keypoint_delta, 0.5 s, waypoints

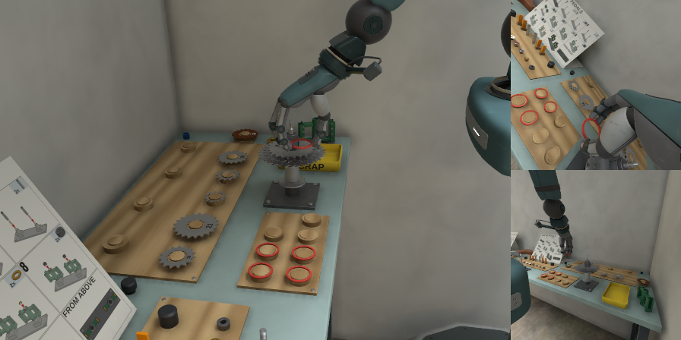R 64 357 843, -2 100 0, -100 -2 -3, 36, tips 15 20 124, 24 71 125, 7 72 125. Base. Camera 533, -2 44 90, 100 5 0

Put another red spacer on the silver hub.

R488478605486499491518500512t501509498i499496499m500496499 B500500500
